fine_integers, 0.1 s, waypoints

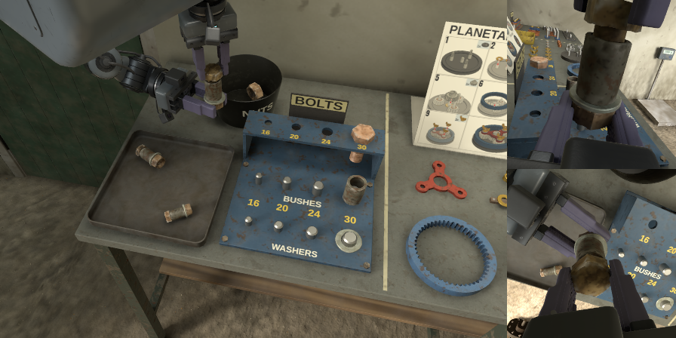R 255 97 282, 0 0 -100, 89 -45 0, 36. L 256 96 188, 26 -97 -1, -97 -26 0, 35. Base. Camera -185 -409 804, 46 42 -78, 67 -74 1
25467,9659,28201,26746,16452,55,3603,25569,9642,18777,14081,-10728,13951,3536,0,0,0

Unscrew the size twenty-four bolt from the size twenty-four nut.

25416,9666,28286,24416,19760,39,2301,25545,9585,18980,14034,-10717,13998,2548,-30,26,7
